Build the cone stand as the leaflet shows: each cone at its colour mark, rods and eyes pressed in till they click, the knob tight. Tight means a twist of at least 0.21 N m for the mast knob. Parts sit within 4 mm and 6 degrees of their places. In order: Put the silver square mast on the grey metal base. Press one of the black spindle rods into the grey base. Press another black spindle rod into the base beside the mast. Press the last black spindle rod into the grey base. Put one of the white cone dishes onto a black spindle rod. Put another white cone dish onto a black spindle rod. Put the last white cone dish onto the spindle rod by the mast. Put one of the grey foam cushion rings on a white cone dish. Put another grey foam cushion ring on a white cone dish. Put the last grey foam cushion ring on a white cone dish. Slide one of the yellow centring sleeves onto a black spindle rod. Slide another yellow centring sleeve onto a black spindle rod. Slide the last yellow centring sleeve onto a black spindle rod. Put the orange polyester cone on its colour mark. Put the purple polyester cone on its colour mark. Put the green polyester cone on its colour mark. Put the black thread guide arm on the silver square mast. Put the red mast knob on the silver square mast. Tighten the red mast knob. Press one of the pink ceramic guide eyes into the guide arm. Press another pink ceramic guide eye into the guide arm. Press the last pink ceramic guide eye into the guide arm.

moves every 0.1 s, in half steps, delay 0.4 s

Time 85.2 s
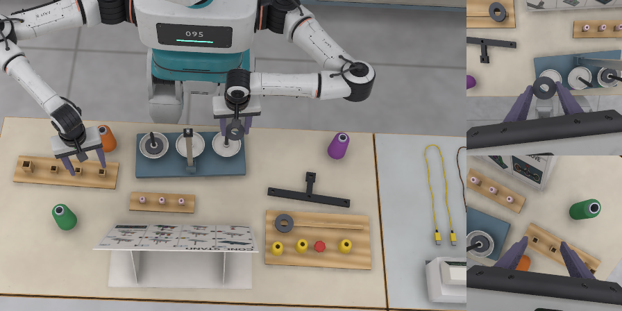C565 R408892417502600492404500471080e357814478 L514879443501600499400501490057e589808442

L500560497
L498558499
L500556500
L502550501
L502528501
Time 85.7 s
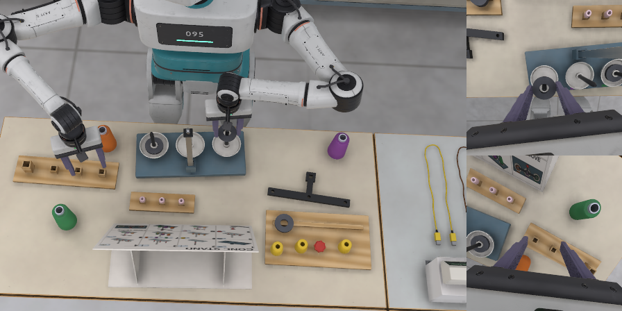C565 R408892417502600492404500471080e357814479 L511895447501600500400501491057e584817438

L500508500
hold
hold
L498500499509500502500
L498502499517500501500
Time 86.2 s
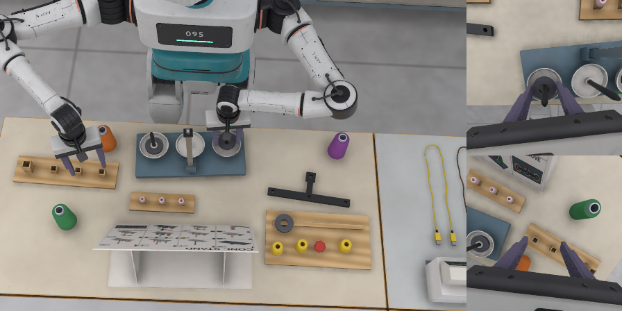C565 R408892417502600492404500471080e357814479 L511907447500600500400500491057e583823438

L501502498521500502500
L501502498521500502500
L500504500514500502500
L500506500507500501509
hold
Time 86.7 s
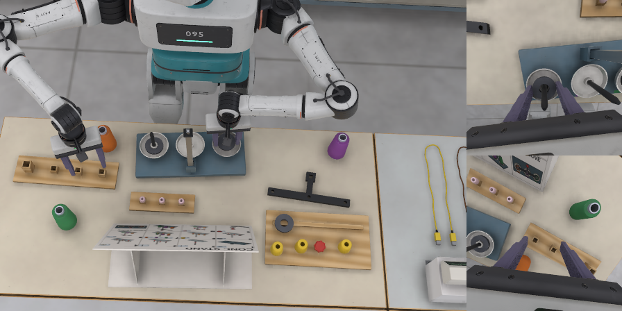C565 R408892417502600492404500471080e357814479 L510907447499600509400500491057e584823438

hold
hold
hold
hold
hold
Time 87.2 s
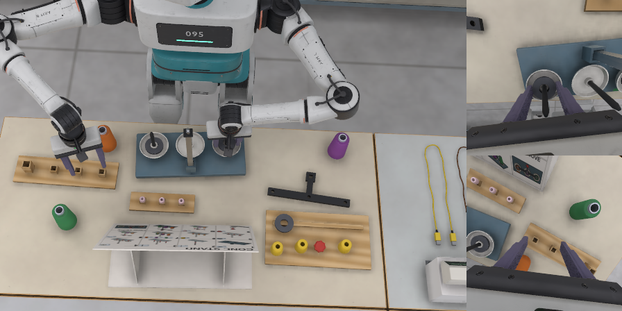C565 R408892417502600492404500471080e357814479 L511908447498598518400500491059e585825439

hold
L503484497
L508472488
L524476465496498499500e518476510
L539488441493498499500
L552496423493500499500
L560500414493500499500
